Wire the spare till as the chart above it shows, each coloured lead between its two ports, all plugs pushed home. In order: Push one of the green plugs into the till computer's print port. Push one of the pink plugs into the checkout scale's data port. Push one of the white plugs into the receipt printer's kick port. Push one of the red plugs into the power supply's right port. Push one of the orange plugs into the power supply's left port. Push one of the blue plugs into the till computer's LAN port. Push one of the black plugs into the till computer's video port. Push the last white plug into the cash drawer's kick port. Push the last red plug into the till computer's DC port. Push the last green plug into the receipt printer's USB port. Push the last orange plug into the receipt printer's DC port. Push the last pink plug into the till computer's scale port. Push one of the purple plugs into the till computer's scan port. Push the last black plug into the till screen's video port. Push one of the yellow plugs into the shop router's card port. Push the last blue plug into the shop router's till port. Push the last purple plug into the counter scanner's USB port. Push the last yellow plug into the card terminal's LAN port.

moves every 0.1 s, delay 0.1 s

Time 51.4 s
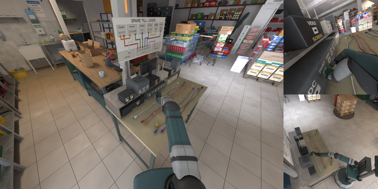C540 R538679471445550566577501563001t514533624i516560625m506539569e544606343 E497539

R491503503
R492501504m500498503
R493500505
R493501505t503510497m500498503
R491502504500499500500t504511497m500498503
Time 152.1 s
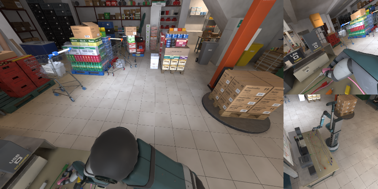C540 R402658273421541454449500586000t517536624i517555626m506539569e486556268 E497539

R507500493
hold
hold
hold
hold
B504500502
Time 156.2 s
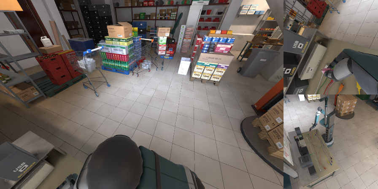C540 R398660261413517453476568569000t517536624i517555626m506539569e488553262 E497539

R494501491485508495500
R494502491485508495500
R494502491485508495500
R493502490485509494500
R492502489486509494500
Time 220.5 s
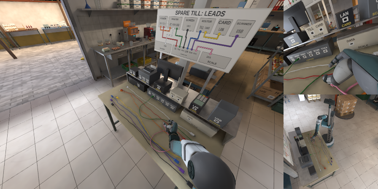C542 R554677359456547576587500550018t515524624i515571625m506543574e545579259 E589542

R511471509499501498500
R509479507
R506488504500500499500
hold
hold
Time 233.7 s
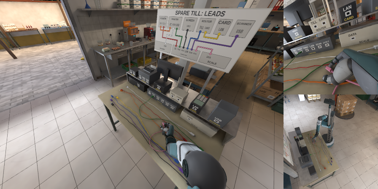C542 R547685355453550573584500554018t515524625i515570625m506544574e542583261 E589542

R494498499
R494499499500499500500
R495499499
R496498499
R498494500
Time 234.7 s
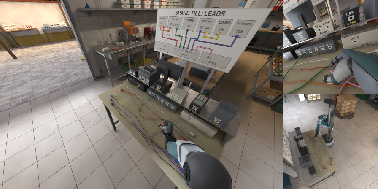C542 R544678356452550572584500555018t515524625i515570625m506544574e541577259 E589542

R518476514501502499500
R517478513501502499500
R515482510501502499500
R512487508
R507493504501501500500
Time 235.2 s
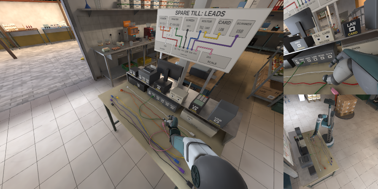C542 R553666362456550575585497552018t515524625i515570625m506544574e543573255 E589542

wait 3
R500500500
hold
hold
R496509495499500500500
R492519489499499501500
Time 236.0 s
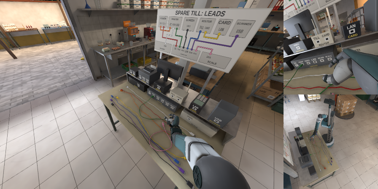C542 R555665363457549576586497551018t515524625i515570625m506544574e544572255 E589542

R488527485499499501500
R487531483499499501500
R489529486499499501500
R492526491499499501500
R496521496
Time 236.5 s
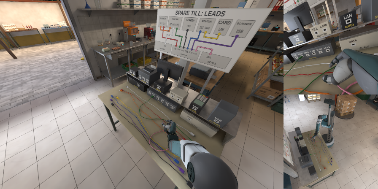C542 R549678356455550574585499553018t515524625i515570625m506544574e543578259 E589542

R499517498
R500513499
R499510499
R497506499
R495501499500499500500
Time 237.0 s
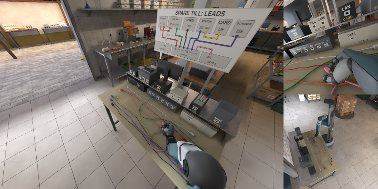C542 R548687355454550574585500553018t515524625i515570625m506544574e543584262 E589542

R494499499
R494500499500499500500
R495500499
R496500499500499500500
R497499500
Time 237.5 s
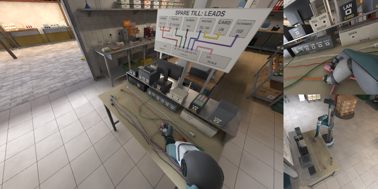C542 R545687355453550573584500554018t515524625i515570625m506544574e541584262 E589542

R499500502
R502500510
R505500518
R507499514500501500500
R508499505
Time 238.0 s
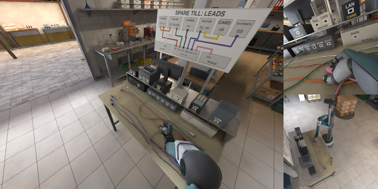C542 R545687359453550573584500555018t515524625i515570625m506544574e541586263 E589542

R508497501500501500500
R507497500500501500500
R506496500500501500500
R506496500
R506497500500501500500
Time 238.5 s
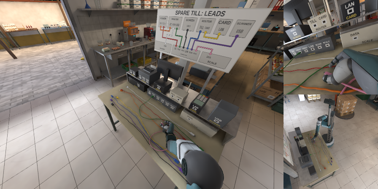C542 R549686360454550574585500553018t515524625i515570625m506544574e543586262 E589542

R506498500
R506498500500501500500
R507499501500501500500
R507500501500501500500
R506501500500501500500
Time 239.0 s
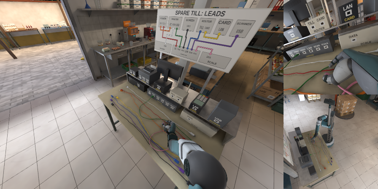C542 R552685361455550574586500551018t515524625i515570625m506544574e544585262 E589542

R505501500
R506501500500501500500
R505502500
R504503500
hold
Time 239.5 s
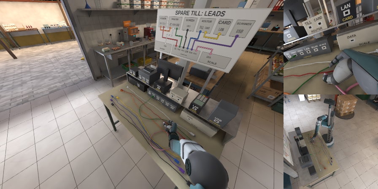C542 R555686361457550575587500550018t515524625i515570625m506544574e545586262 E589542

hold
hold
Rt498500500
R501499500
R501497500
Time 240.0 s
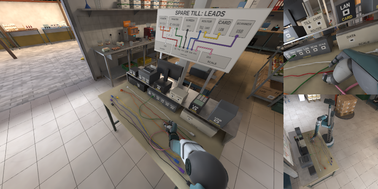C542 R556686361457550575587500550018t516524624i515570625m506544574e546586262 E589542

R500495500
R500492500t498500499
R500489500t500500499
R501486500t501500500
R501482501
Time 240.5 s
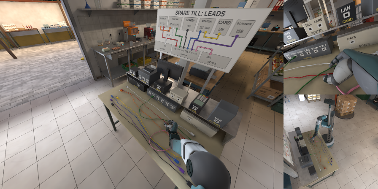C542 R556683361457550575587500550018t514524624i515570625m506544574e546584261 E589542

R502477502501500500500
R503472503501500499500
R504470504501500499500
R504473504501500499500
R503479503501500499500
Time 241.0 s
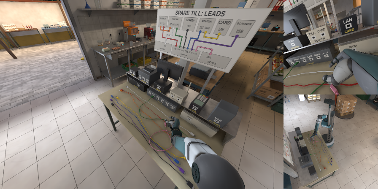C542 R557670362458550576587499550018t515524624i515570625m506544574e545575257 E589542

R502488502
hold
hold
hold
hold
R498510494t500503500i501498500
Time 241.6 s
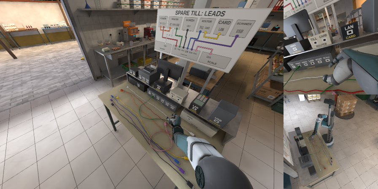C542 R558665363458549576587497549018t515524624i515570625m506544574e545572255 E589542

R496521488500500501500t501512498i502489498m500500498
R495529484t500505499i500496499m500500499
R495533483501500502500t501513497i501487497m500500498
R494532488t499495501i499504501m500500501
R494528495
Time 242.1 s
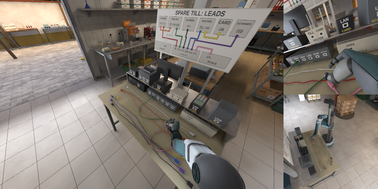C542 R556676357458548577587498549006t516532623i516563624m506544573e545577258 E589542

R495521501500500501500t499491502i499508502
R496515505500500501500
R497511505500500501500
R497509504
hold
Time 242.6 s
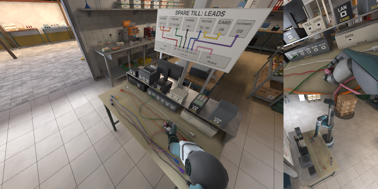C542 R554687358456547576587500550015t515526624i515568625m506544574e545586262 E589542

R500501500500500500500
hold
R500500500
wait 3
Rt500507500i500496500
hold
Ri500496500
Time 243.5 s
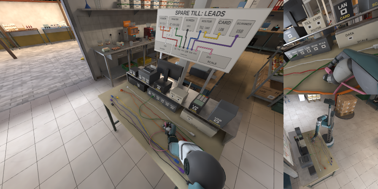C542 R553688358456547576587500550014t515527625i515567625m506544574e545587263 E589542

Rt500505500i500495500
Rt500505500
Ri500495500
Rt500505500i501495500
Rt500503499i500496499
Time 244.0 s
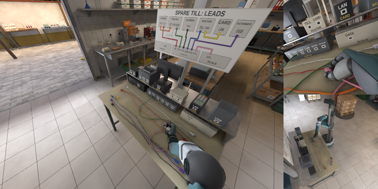C542 R553688358456547576587500550002t515535625i515561626m506544574e545587263 E589542

Rt501507497i501493497m500500498
Rt502511495i502489495m500500497
R498500500i502490496
R495500499501499500500t501511497m500500497
R491500499502499501500m500500497
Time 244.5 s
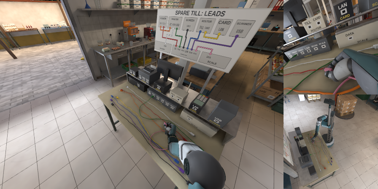C542 R553688358456547576587500550000t515537624i516559625m506544571e545587263 E589542

R488501499502499501500i501490497m500500497
R487501499501498501500m500500497
R489500499501499501500
R493500499501499501500m500500497
R496500499
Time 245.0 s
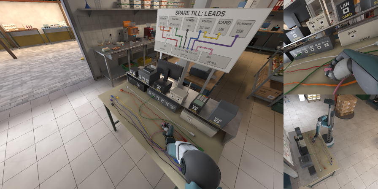C542 R548688358453544577585500552000t515538624i516559625m507544567e542588264 E589542

hold
Rm500500497
hold
Rt501505498i501495498m500500499
Rt500499500i500499500m500500502
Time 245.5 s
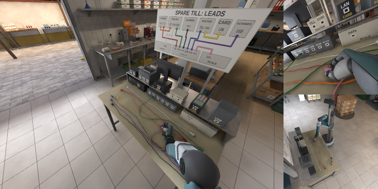C542 R546688358453544576585500552000t515538624i516559625m507544563e542588264 E589542

Rt500498500i500502500
Rt500496500i500504500
hold
hold
Rt500497500i499500500m500499503
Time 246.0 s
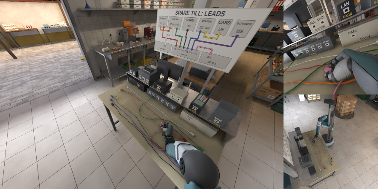C542 R546688358453544576585500552005t515534624i516563625m507544565e542588264 E589542

Rm500498504
Rt501497500m500498504
Rm500499504
R500500500497501502500
R500501501491502506500
R500501501490502507500m499501502
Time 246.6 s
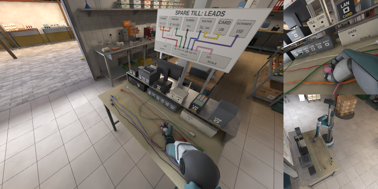C542 R546688358452544576585502552007t515530624i515563625m507542571e542588263 E589542

hold
hold
R501501499499500500500m500501502
Ri500501500
R500501499
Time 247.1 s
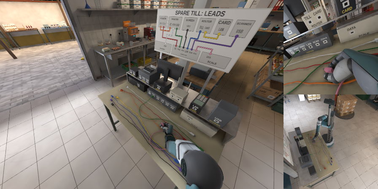C542 R547688358451548573586512550007t515530624i515563625m506543573e542585262 E589542

Ri500501501
hold
Ri499501501
hold
Ri499502500
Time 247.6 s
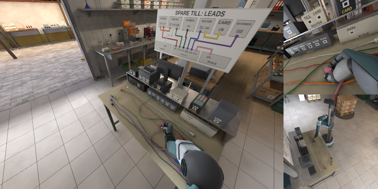C542 R547688358451548573586512550008t515530624i516562626m506543574e542585262 E589542

R501501500
R502501499i499502500
R502501499
Ri499503500
hold
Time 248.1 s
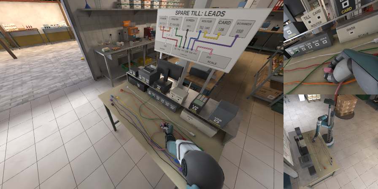C542 R547688358451548573586512549007t515530624i516562625m506543574e542585262 E589542

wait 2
Rt500504501i500498501
Ri500497501
Rt500504500i500497500
Rt500506500i501494500
Rt500506500i501494500
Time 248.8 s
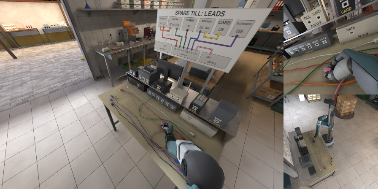C542 R547688358452548573586512549002t516534625i516560626m506544574e542585262 E589542

Rt500501500i500499500
Rt500504498i500496498m500500499
Rt501509496i501491496m500500497
Rt501512495i502488495
Rm500500497
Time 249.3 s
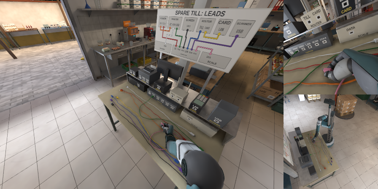C542 R547688358452548573586512549000t516536624i516557625m506544573e542585262 E589542

Rt500508498i501492498m500500497
Rt500505499i500496499m500500497
Rm500500497
Rm500500497
Rm500500497
Rt500510497i501491497
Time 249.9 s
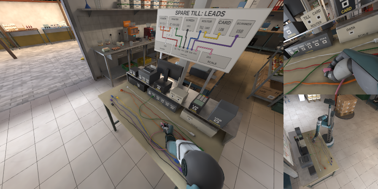C542 R547688358452548573586512549000t515535624i516557625m506544567e542585262 E589542

Rt501513496i502488496m500501498
Rm500501498
Rm500501498
Rm500500498
hold
Rm500498500
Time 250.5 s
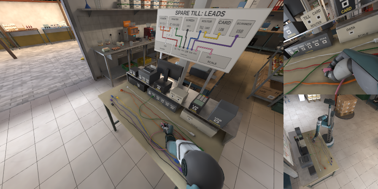C542 R547688358452548573586512549000t515536624i516557625m506545564e542585262 E589542

Rm499497503
hold
Rm499498503
Rm500497503
hold
Rm500497503
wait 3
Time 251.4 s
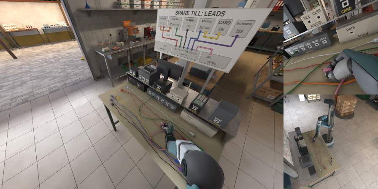C542 R547688358452548573586512549000t515536624i516557625m506538570e542585262 E589542

Rt501509497i501492497m500498502
Rt500503499i500498499m500500501
Rt500499500i500501500m500501499
Rt500497500i500503500m500501499
Rt500495500i500505500
hold
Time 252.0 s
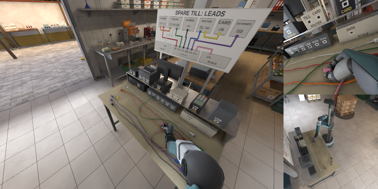C542 R547688358452548573586512549000t515534624i516559625m506538570e542585262 E589542

Rt500498500i499504500
hold
hold
Ri499502501
R501500500501500499500
